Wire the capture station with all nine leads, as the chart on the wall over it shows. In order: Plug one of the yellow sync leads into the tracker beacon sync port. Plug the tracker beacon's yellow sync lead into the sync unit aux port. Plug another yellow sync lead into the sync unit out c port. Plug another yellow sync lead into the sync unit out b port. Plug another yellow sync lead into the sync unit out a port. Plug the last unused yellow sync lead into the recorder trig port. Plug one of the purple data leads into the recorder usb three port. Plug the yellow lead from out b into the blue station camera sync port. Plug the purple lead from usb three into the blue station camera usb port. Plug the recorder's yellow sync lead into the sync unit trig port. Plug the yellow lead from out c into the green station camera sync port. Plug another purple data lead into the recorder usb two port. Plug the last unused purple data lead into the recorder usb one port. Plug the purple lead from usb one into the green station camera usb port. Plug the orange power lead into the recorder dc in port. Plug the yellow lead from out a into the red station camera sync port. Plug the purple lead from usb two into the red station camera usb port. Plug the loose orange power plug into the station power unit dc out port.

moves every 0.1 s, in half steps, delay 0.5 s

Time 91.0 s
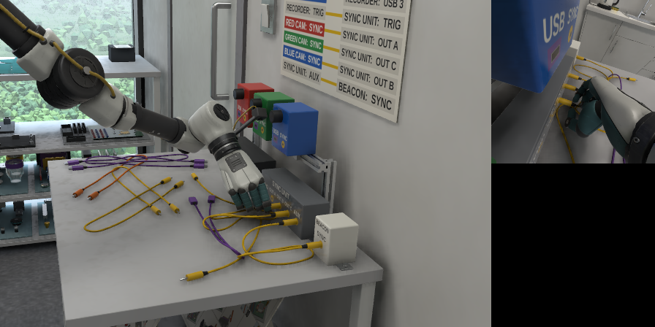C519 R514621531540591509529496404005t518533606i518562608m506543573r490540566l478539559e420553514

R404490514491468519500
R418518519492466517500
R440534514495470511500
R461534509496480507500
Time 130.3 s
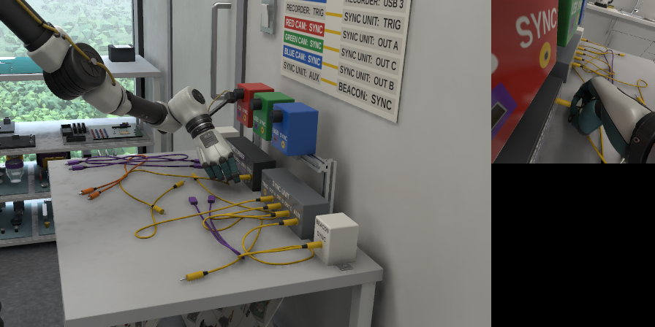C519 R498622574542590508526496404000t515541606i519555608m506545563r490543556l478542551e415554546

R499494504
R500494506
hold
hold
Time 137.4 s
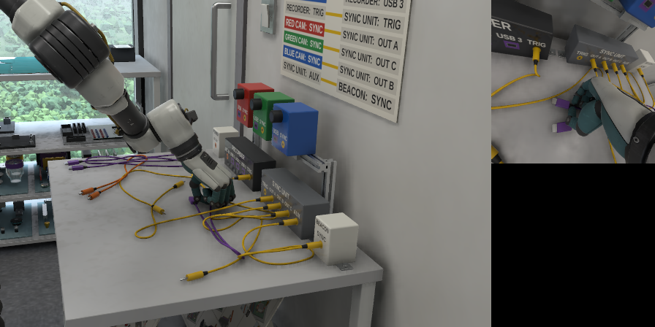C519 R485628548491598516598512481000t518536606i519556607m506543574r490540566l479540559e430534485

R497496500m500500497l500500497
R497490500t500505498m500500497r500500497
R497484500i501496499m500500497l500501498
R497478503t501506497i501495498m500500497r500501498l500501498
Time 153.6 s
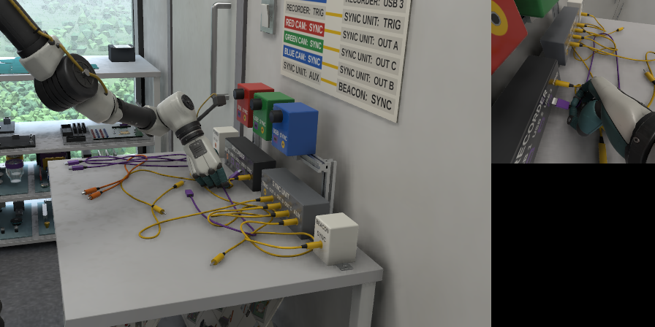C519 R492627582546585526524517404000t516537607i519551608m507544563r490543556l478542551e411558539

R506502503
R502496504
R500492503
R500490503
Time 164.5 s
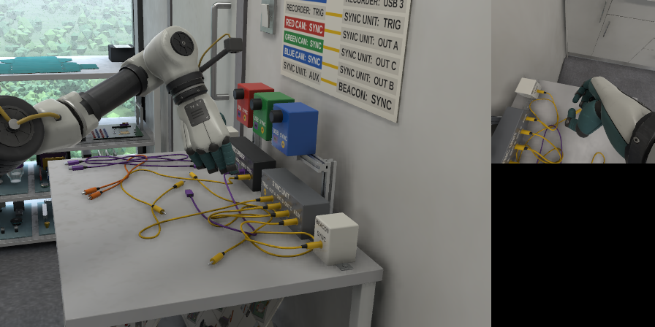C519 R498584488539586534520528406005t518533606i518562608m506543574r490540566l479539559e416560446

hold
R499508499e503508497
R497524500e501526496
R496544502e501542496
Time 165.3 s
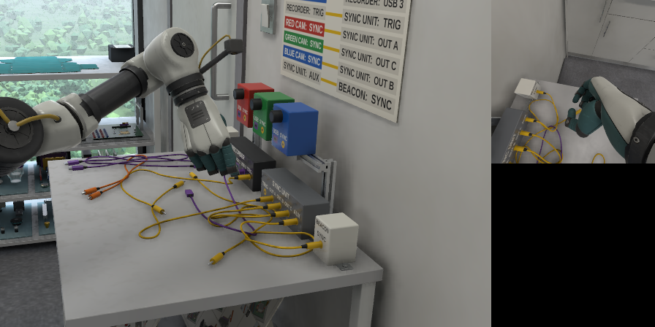C519 R498586488539586534520528406005t518533606i518562608m506543574r490540566l479539559e416562446

R499538501e506542494
R499536501e506542494
R497532500e510540493
R497524500e513536493
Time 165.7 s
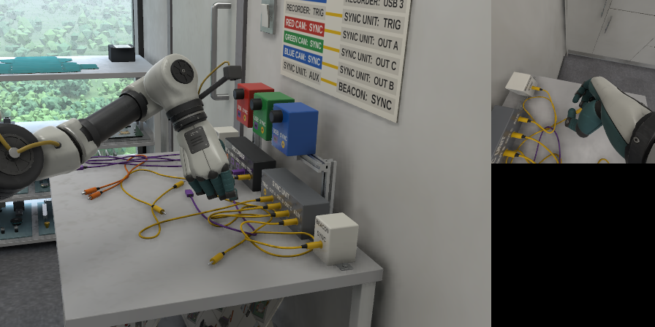C519 R498597488539586534520528406005t518533606i518562608m506543574r490540566l479539559e416572446

R499508501
hold
hold
hold
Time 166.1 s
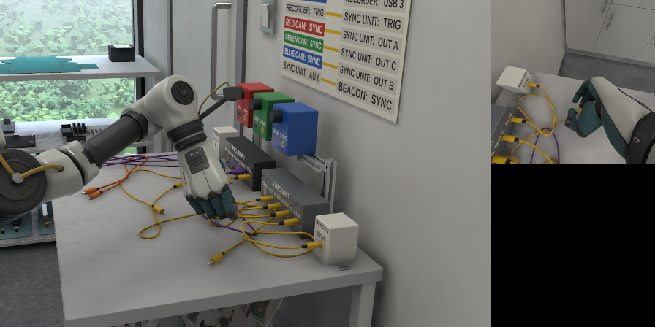C519 R498605488539585534520528406005t518533606i518562608m506543574r490540566l479539559e416579445

hold
R497500500500498500500t500499500i500501500
R501498501497490503500
R504498501496480504500t500499500
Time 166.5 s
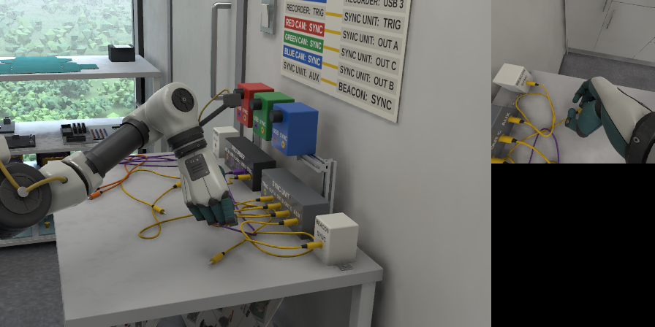C519 R498607488540585534520528406005t518533606i518562608m506543574r490540566l479539559e417584445

R507498501493468507500
R509498503492458509500
R510496504489444512500
R509496505488436513500
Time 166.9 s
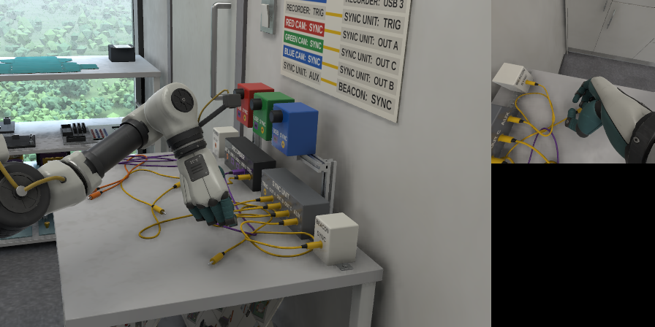C519 R498607488538586534522528406006t518532607i518562608m506544574r490540566l479539559e417584444

R506498506485432513500
R504498507485430513500
R503498506488430513500
R502498504488430513500
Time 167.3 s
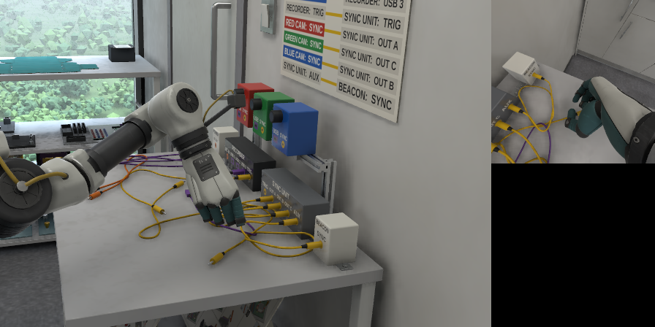C519 R500607488523590538545525414006t518532606i518562608m506544574r490540566l479539559e421580438

R500498503489430512500
R499498504492430512500
R497500503493430510500
R497500503495428511500
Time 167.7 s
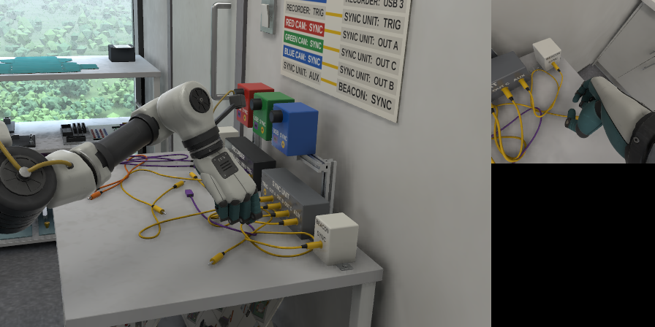C519 R500608489496594533578524442006t518532606i518562608m506544574r490540566l479539559e425573431

R497500503496428510500
R499500501500428508500
R497504500502430507500
R497502500503432506500
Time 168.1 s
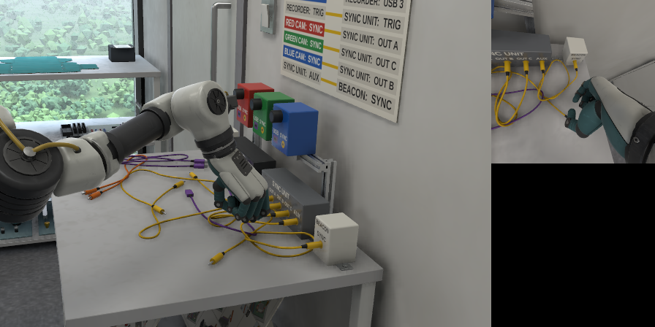C519 R500608489477595522593528477006t518532606i518562608m506544574r490540566l479539559e429568427

R497504500506432506500
R497504500509432503500
R496504499510434501500
R494504497510434501500
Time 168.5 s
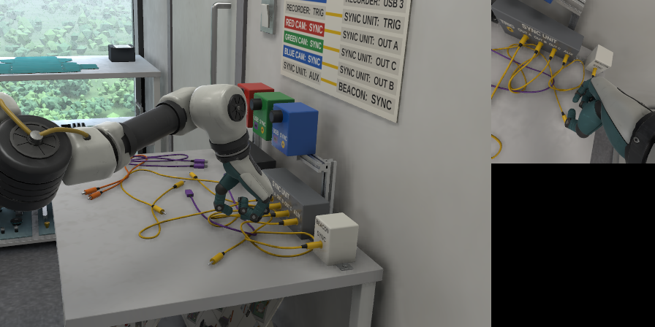C519 R499609489463593504590534528006t518532606i518562608m506544574r490540566l479539559e433562426

R494506497510434501500
R496508499511436500500
R496510499514434500500
R494510497516434498500
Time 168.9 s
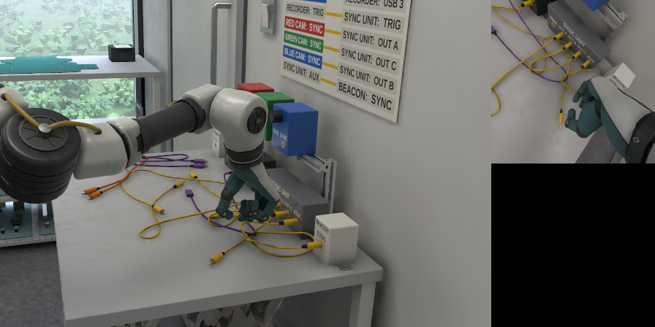C519 R499610488462592491566534567006t518532606i518562608m506544574r490540566l479539559e436561429

R494510497517434497500
R494510494517434497500
R494512494517434497500
R494514494517434497500
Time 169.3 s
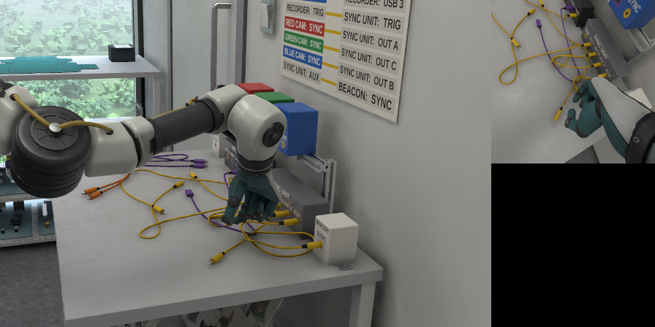C519 R498612488467593483535529589006t518532606i518562608m506544574r490540566l479539559e438561433

R494514494518436495500
R491512492518436495500
R490510493518444498500
R489506495514452500500
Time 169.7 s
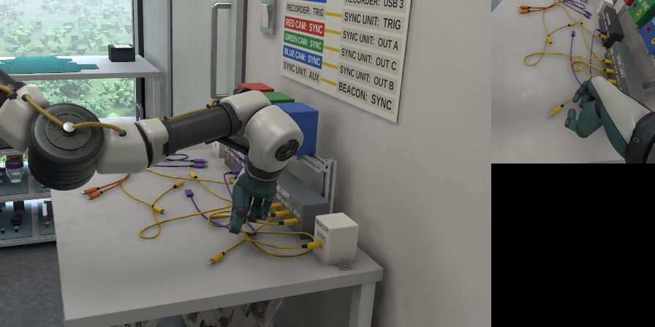C519 R498615487477595481492518598006t518532606i518562608m506544574r490540566l479539559e440562441

R490504496511466500500
R489502497508476500500
hold
hold
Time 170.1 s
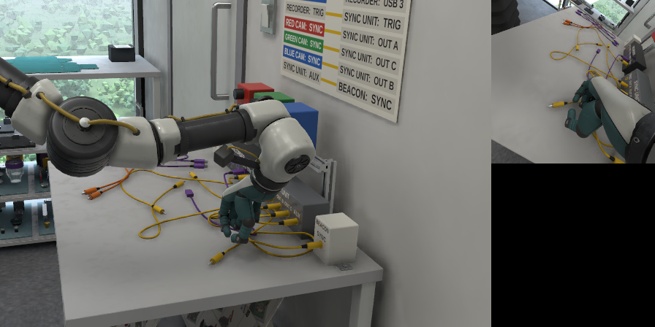C519 R498619485487598486448505585006t518532606i518562608m506544574r490540566l479539559e443560454

R496494499500500500500
hold
hold
R493506507500498500500
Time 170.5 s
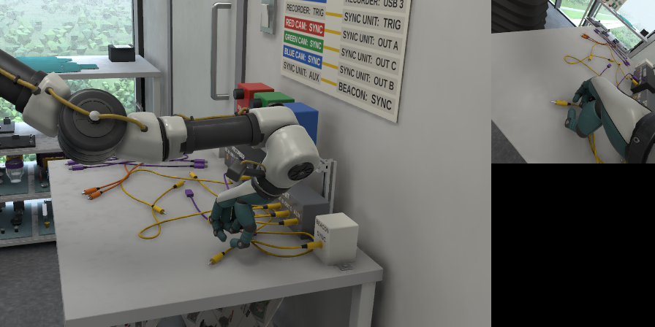C519 R497620485489599490433500574006t518532606i518562608m506544574r490540566l479539559e445559459

R489516512
R486522517499498501500
R486522514
R490520510
R494518503
R496512499
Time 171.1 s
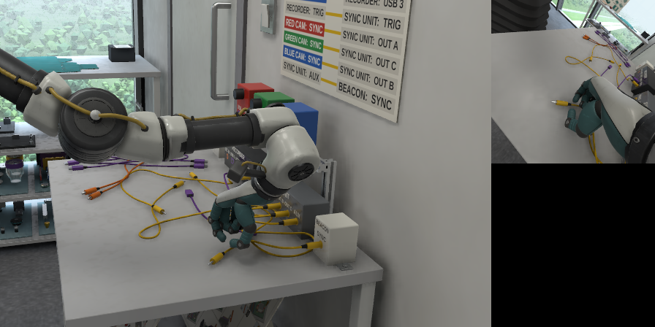C519 R497620485489599491433499574006t518532606i518562608m506544574r490540566l479539559e445559460

R494508500
R493504499
R493504499
hold
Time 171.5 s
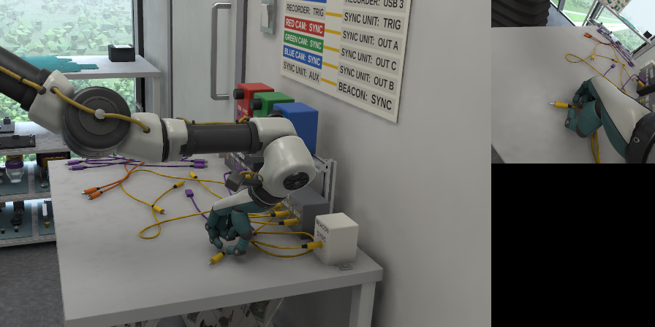C519 R495626488488599490432499574006t518532606i518562608m506544574r490540566l479539559e445559465

Rt500499501
hold
Rt499498501
Rt499498502i499500501
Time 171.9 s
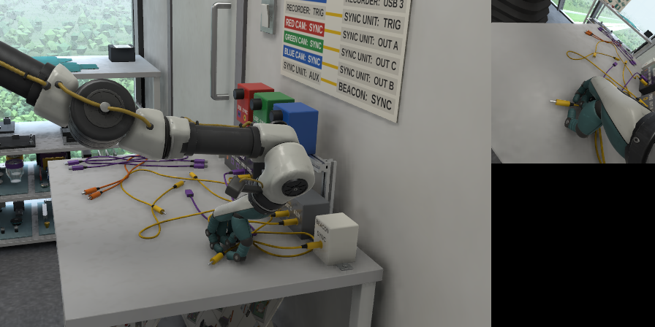C519 R495628488488599490432500574006t518532606i518562607m506544574r490540566l479539559e446556469

Rt499504501i500496501
hold
Ri501496501
Ri501496501
Rt500501501i500496501
Rt500497501i500496501
Ri500496501
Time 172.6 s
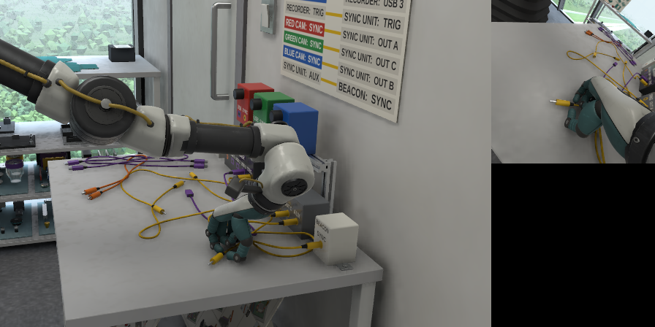C519 R495628488488599490432500573004t518533606i518561607m506543574r490540566l479539559e446556469

Ri500496500
Ri500496500
Ri501496500
Rt500500501i500499500
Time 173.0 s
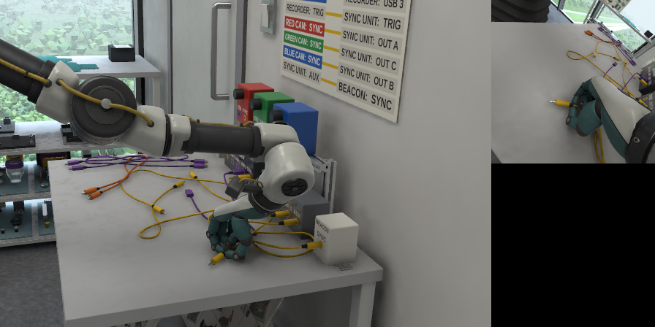C519 R495628489488599490432499573000t518536606i519556607m506543574r490540566l479539559e446556469

Rt500505499i501496498m500500498r500500498l500500498
Rt500510496i501492495m500500497r500500497l501500497
Rt501511495i502491494m500500497r500500497
Ri501491495m500500497r500500497l501501497
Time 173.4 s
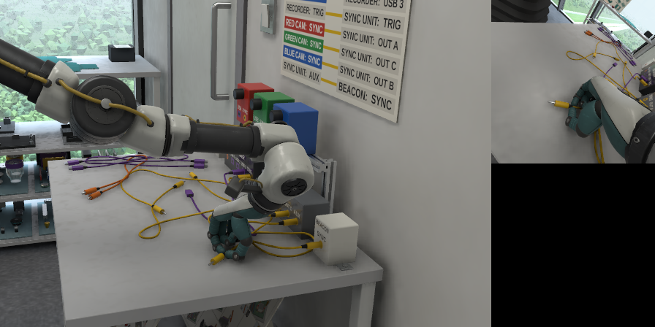C519 R495628489488599490432499573000t518534605i519552607m506543574r490540566l479539559e446556469

R491502497m500500497r500500497
R493500499m500500497r500500497l500500498
R493494499i502491495m500500497r500500497l500500498
R493488499
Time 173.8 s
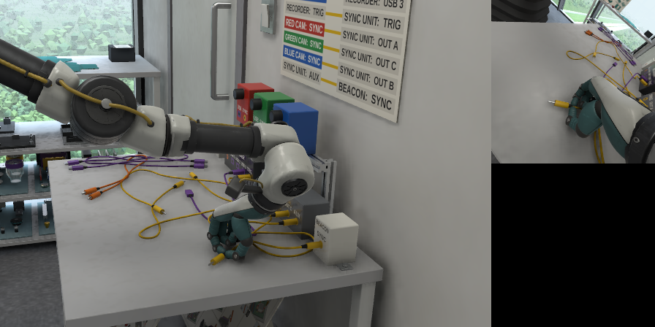C519 R496628489488599490432499573000t518536605i521551607m506543572r490540564l479539557e446556469

R494482497m500500497r500501497l500501498
R494478497t501509496i502492495m500500497l500501498
R493474499t500505498i501495497
R493480499t500504499i501496498m500501498r499501499l500501499
